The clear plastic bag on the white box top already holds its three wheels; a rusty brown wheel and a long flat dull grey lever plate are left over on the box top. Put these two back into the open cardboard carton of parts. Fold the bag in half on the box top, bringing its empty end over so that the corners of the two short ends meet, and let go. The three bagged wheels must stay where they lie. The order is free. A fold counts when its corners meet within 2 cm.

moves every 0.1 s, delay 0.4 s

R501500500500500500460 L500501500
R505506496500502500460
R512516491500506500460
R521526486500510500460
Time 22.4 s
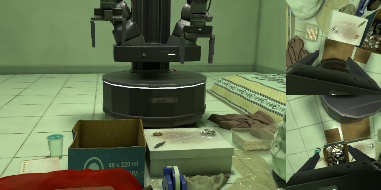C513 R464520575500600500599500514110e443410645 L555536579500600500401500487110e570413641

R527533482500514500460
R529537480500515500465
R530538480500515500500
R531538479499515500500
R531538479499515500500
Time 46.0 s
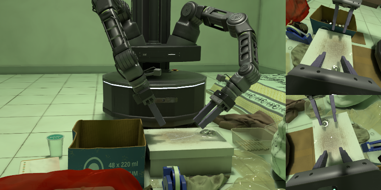C513 R518589535548587507513500401046e459473588 L552591539430571491488500599060e608497616

hold
hold
hold
hold
hold
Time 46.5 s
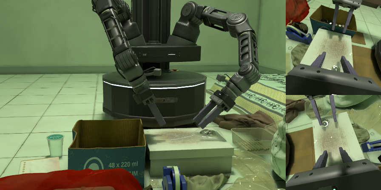C513 R518589535548587507513500401046e459473588 L552591539430571491488500599060e608497616

hold
hold
hold
hold
hold
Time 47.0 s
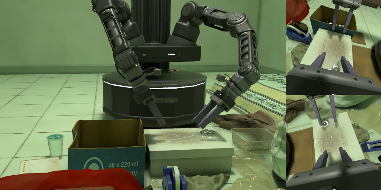C513 R518589535548587507513500401046e459473588 L552591539430571491488500599060e608497616

hold
hold
hold
hold
hold
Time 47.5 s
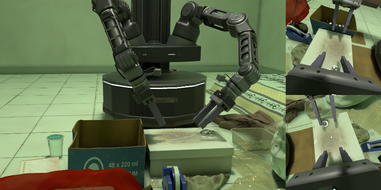C513 R518589535548587507513500401046e459473588 L552591539430571491488500599060e608497616

hold
hold
hold
hold
hold
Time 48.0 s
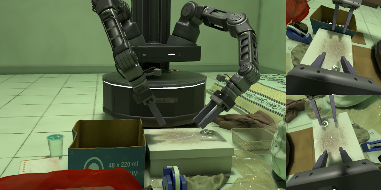C513 R518589535548587507513500401046e459473588 L552591539430571491488500599060e608497616

hold
hold
hold
R501508500 L501510499
R503516500500501499500 L502520498
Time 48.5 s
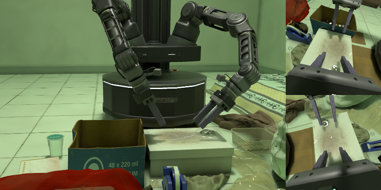C513 R518589535548587507513500401046e459473588 L552591539430571491488500599060e608497616

R503522500500501498500 L501521499
R504523499 L500515499
R504521499500500499500 L500513500
R503516500500500499500 L500512500
R501509500 L500508500
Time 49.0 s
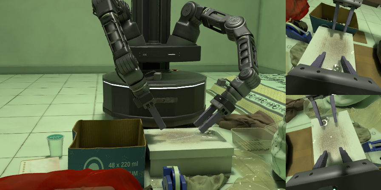C513 R518593535549587506512500401046e459476588 L553597539430571491488500599060e606501615

R500503500
hold
hold
hold
hold
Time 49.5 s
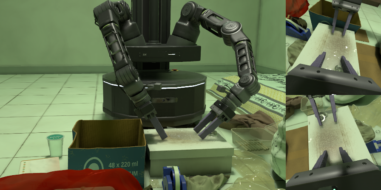C513 R520602535551586507512500401046e461486588 L553601539430570491488500599059e602506615

hold
hold
hold
hold
hold
hold
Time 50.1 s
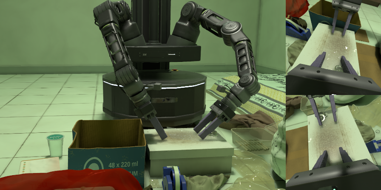C513 R520602535551586506512500401046e461486588 L553601539430570491488500599059e602506615

hold
hold
hold
hold
hold
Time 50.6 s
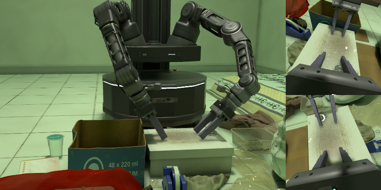C513 R520602535551586506512500401046e461486588 L553601539430570491488500599059e602506615

hold
hold
hold
hold
hold
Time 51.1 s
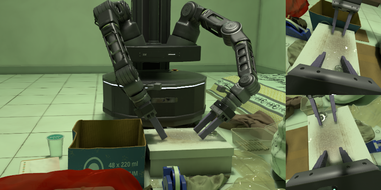C513 R520602535551586506512500401046e461486588 L553601539430570491488500599059e602506615

hold
hold
hold
hold
hold
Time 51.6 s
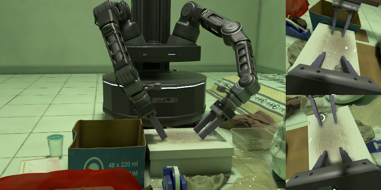C513 R520602535551586506512500401046e461486588 L553601539430570491488500599059e602506615

hold
hold
hold
hold
hold
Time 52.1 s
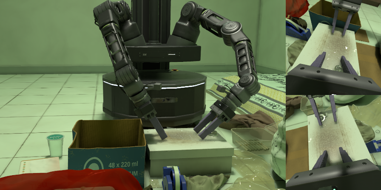C513 R520602535551586506512500401046e461486588 L553601539430570491488500599059e602506615

hold
hold
hold
hold
hold
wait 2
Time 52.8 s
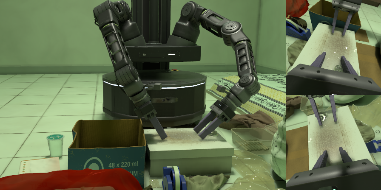C513 R520602535551586506512500401046e461486588 L553601539430570491488500599059e602506615

hold
hold
hold
hold
hold
hold
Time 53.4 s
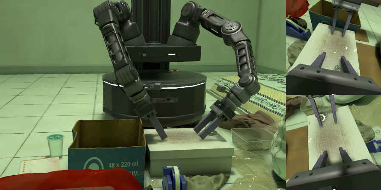C513 R520602535551586506512500401046e461486588 L553601539430570491488500599059e602506615

hold
hold
hold
hold
hold
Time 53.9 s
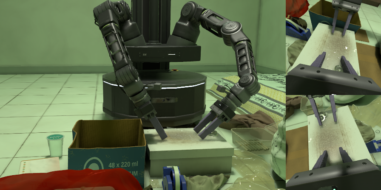C513 R520602535551586506512500401046e461486588 L553601539430570491488500599059e602506615

hold
hold
hold
hold
hold
hold
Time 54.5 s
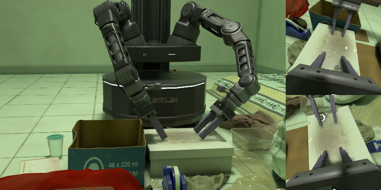C513 R520602535551586506512500401046e461486588 L553601539430570491488500599059e602506615

R505502500499500504500
R509503501499500507500
R510501502500500503500
R508499501501500496500
R506498501501500490500
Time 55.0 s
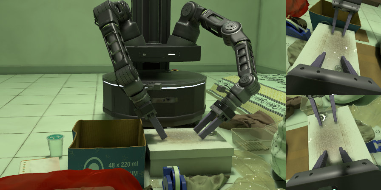C513 R520602535550586506512500401046e461486588 L553601539430570491488500599059e602506615

R505497501501500486500 L500503501
R506495500502500485500
R508492500502500486500
R505494500501500491500
hold
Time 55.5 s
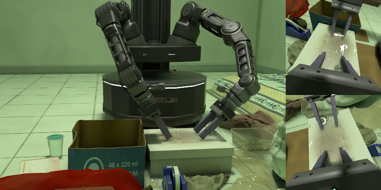C513 R524601536555583507512500401046e462487588 L553601539430570491488500599059e602506615

hold
hold
hold
hold
hold
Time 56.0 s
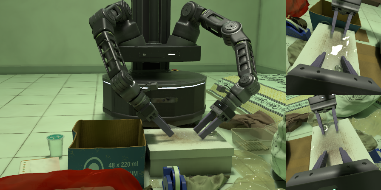C513 R526599536568573509512500401046e456494589 L553601539430571491487500599059e602506615

hold
hold
hold
hold
hold
hold
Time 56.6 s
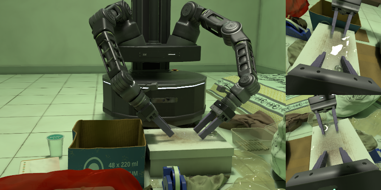C513 R526599536568573509512500401046e456494589 L553601539430570491487500599059e602506615

hold
hold
hold
hold
hold
hold
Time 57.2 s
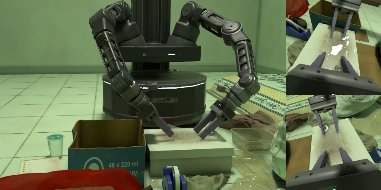C513 R526599536568573509512500401046e456494589 L553601539430570491487500599059e602506615

R511498502500500497500
R523496503500500494500
R528492503501500493500
R529488502501500495500
R529487503
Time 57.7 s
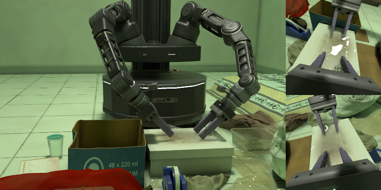C513 R527599536568573509512500401046e456494589 L553601539430570491487500599059e602506615

R530486504
R530489504500500502500
R529494503499500503500
R526498503499500503500
R522501503500500503500
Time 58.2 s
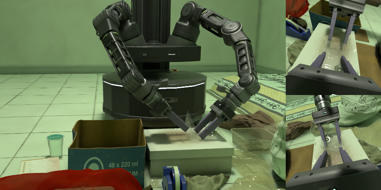C513 R542593538574567509513500401047e460495589 L553601539430571491487500599059e602506615

R513501501
R505501500
hold
hold
hold
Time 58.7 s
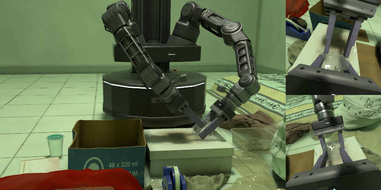C513 R556591540570570509513500401046e469491588 L553601539430570491487500599059e602506615

hold
hold
hold
hold
hold
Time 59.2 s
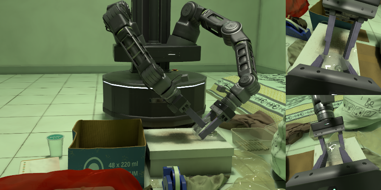C513 R557591540570570509513500401046e471491588 L553601539430570491487500599059e602506615

hold
hold
hold
hold
hold
hold
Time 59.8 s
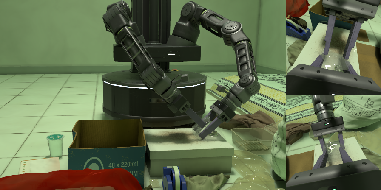C513 R557591540570570509513500401046e471491588 L553601539430570491487500599059e602506615

hold
hold
hold
hold
hold
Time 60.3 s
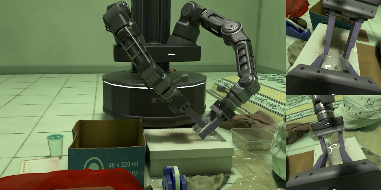C513 R557591540570570509513500401046e471491588 L553601539430570491487500599059e602506615

hold
hold
hold
hold
hold
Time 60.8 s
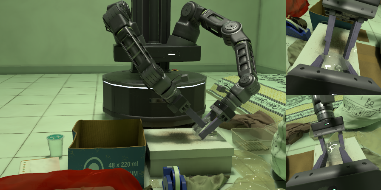C513 R557591540570570509513500401046e471491588 L553601539430570491487500599059e602506615

hold
hold
hold
hold
hold
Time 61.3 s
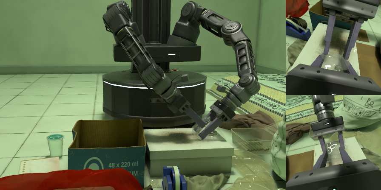C513 R557591540570570509513500401046e471491588 L553601539430570491487500599059e602506615

hold
hold
hold
hold
hold
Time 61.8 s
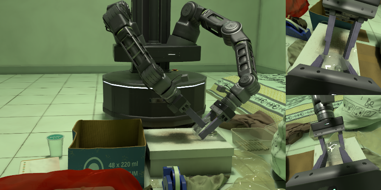C513 R557591540570570509513500401046e471491588 L553601539430570491487500599059e602506615

hold
hold
hold
hold
hold
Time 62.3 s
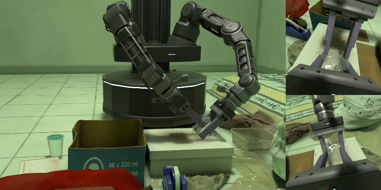C513 R557591540570570509513500401046e471491588 L553601539430570491487500599059e602506615

hold
hold
hold
hold
hold
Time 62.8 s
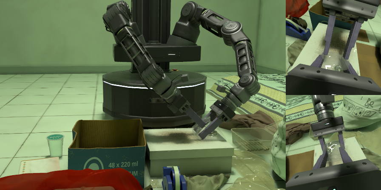C513 R557591540570570509513500401046e471491588 L553601539430570491487500599059e602506615

hold
hold
hold
hold
hold
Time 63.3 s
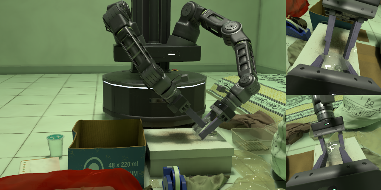C513 R557591540570570509513500401046e471491588 L553601539430570491487500599059e602506615

hold
hold
hold
hold
hold
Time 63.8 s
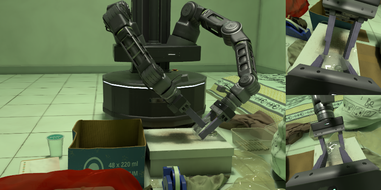C513 R557591540570570509513500401046e471491588 L553601539430570491487500599059e602506615

hold
hold
hold
hold
hold
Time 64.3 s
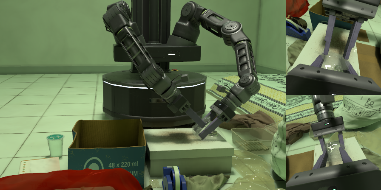C513 R557591540570570509513500401046e471491588 L553601539430570491487500599059e602506615

hold
hold
hold
hold
hold
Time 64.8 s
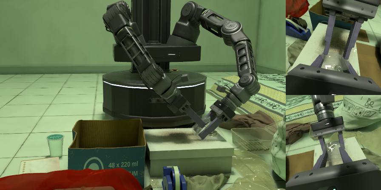C513 R557591540570570509513500401046e471491588 L553601539430570491487500599059e602506615

hold
hold
hold
hold
hold
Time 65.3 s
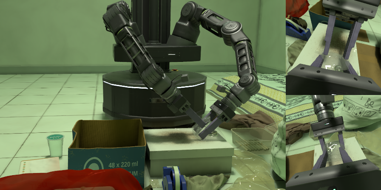C513 R557591540570570509513500401046e471491588 L553601539430570491487500599059e602506615

hold
hold
hold
hold
hold
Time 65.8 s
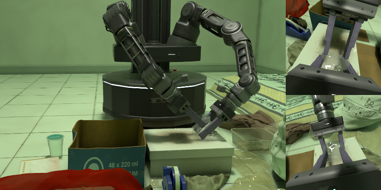C513 R557591540570570509513500401046e471491588 L553601539430570491487500599059e602506615

hold
hold
hold
hold
hold
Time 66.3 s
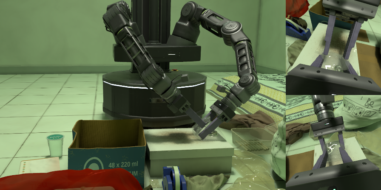C513 R557591540570570509513500401046e471491588 L553601539430570491487500599059e602506615

hold
hold
hold
hold
hold
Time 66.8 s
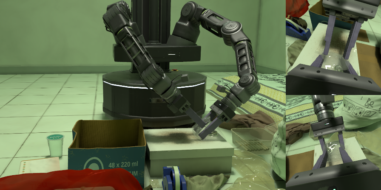C513 R557591540570570509513500401046e471491588 L553601539430570491487500599059e602506615

hold
hold
hold
hold
hold
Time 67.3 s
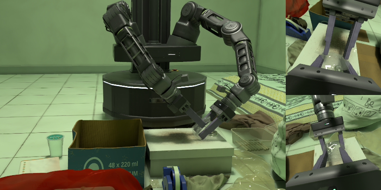C513 R557591540570570509513500401046e471491588 L553601539430570491487500599059e602506615

hold
hold
hold
hold
hold
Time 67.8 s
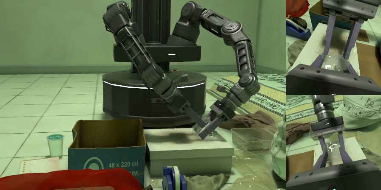C513 R557591540570570509513500401046e471491588 L553601539430570491487500599059e602506615

hold
hold
hold
hold
hold
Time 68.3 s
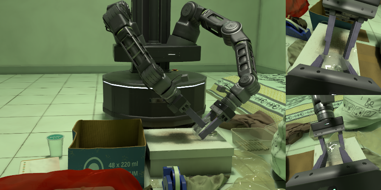C513 R557591540570570509513500401046e471491588 L553601539430570491487500599059e602506615

hold
hold
hold
hold
hold
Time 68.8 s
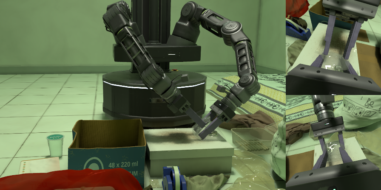C513 R557591540570570509513500401046e471491588 L553601539430570491487500599059e602506615

hold
hold
hold
hold
hold
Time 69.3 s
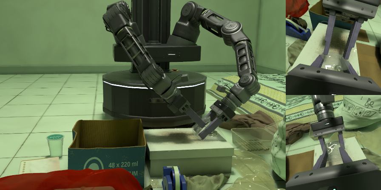C513 R557591540570570509513500401046e471491588 L553601539430570491487500599059e602506615

hold
hold
hold
hold
hold
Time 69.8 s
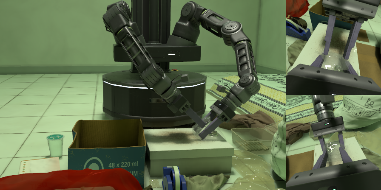C513 R557591540570570509513500401046e471491588 L553601539430570491487500599059e602506615

hold
hold
R503495503
R506490505
R508488506
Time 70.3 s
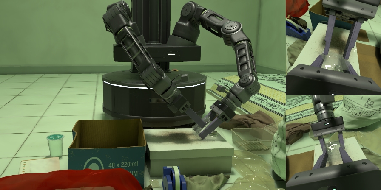C513 R557591540570570509513500401046e471491588 L553601539430570491487500599059e602506615

R507490506
R504494503
hold
hold
hold
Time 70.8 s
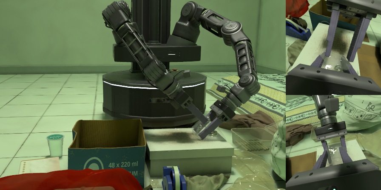C513 R559587542570570509513500401046e470487588 L553601539430570491487500599059e602506615

hold
hold
hold
hold
hold
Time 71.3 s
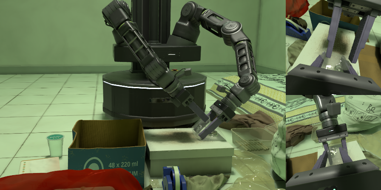C513 R560586542570570509513500401046e470485588 L553601539430571491487500599059e602506615

hold
hold
hold
hold
hold
